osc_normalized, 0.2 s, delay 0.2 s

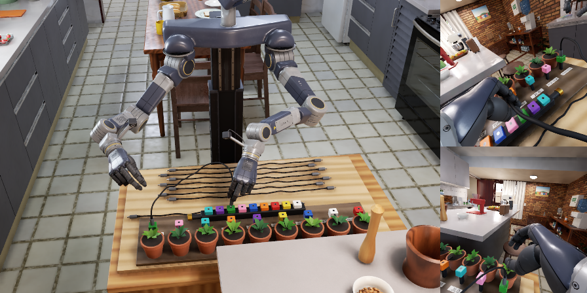R 712 -349 248, 41 58 -71, 89 -6 46, 25, tips 15 27 125, 24 67 125, 6 67 125, -10 40 66, -21 39 60. L 661 -60 126, 11 -33 -94, -95 23 -19, 0, tips 15 -38 125, 23 -47 124, 6 -54 127, -10 -42 58, -22 -41 52. Base. Camera 1816 -194 1125, -82 7 -56, 9 100 -2

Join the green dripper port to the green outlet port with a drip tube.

[0.000, 0.000, 0.000, 0.000, 0.000, 0.000, 0.48, 0.000, 0.000, 0.000, 0.000, 0.000, 0.000, 0.000, 0.000, 0.000, 0.000, 0.000, 0.000, 0.000, 0.000, 0.000, -0.002, 0.003, -0.024, 0.000, 0.000, 0.000, 1.00, 0.000, 0.000, 0.000, 0.000, 0.000, 0.000, 0.000, 0.000, 0.000, 0.000, 0.000, 0.000, 0.000, 0.000, 0.000, 0.000, 0.000, 0.000]
